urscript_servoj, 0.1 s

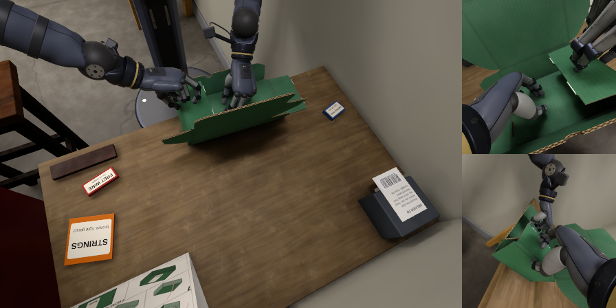R joints 82 38 -129 102 55 4 -5, 455 -56 85, 28 23 -93, -1 97 24, 39, tips 16 28 123, 19 87 124, 6 75 123, -9 40 60, -21 40 54. L joints 0 16 -27 102 12 -49 34, 465 68 20, 4 -37 -93, -100 4 -6, 22, tips 15 -29 125, 23 -64 126, 7 -67 126, -10 -40 66, -21 -39 60. Torso joints 803. Base. Camera 844 -111 631, -35 19 -92, 39 92 5
servoj([1.4242, 0.6695, -2.2471, 1.7728, 0.9641, 0.0665, -0.0930]) # right
rq_move(153) # right
set_thumb([0.016, 0.028, 0.123]) # right
set_index([0.019, 0.087, 0.124]) # right
set_middle([0.006, 0.075, 0.123]) # right
set_ring([-0.009, 0.040, 0.060]) # right
set_little([-0.021, 0.040, 0.054]) # right
servoj([-0.0067, 0.2778, -0.4764, 1.7844, 0.2096, -0.8623, 0.5989]) # left
rq_move(198) # left
set_thumb([0.015, -0.029, 0.125]) # left
set_index([0.023, -0.064, 0.126]) # left
set_middle([0.007, -0.067, 0.126]) # left
set_ring([-0.010, -0.040, 0.066]) # left
set_little([-0.021, -0.039, 0.060]) # left
set_torso([0.803])
set_base([0.000, 0.000, 0.0000])

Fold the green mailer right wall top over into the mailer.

servoj([1.5133, 0.5290, -2.4175, 1.7019, 1.0040, 0.0897, -0.0213]) # right
rq_move(185) # right
set_thumb([0.016, 0.026, 0.123]) # right
set_index([0.023, 0.077, 0.125]) # right
set_middle([0.006, 0.073, 0.124]) # right
set_ring([-0.010, 0.041, 0.059]) # right
servoj([0.0100, 0.2741, -0.4824, 1.7496, 0.2296, -0.8682, 0.5928]) # left
rq_move(187) # left
set_index([0.023, -0.065, 0.125]) # left
set_middle([0.006, -0.074, 0.130]) # left
set_torso([0.801])
set_base([0.000, 0.000, 0.0003])
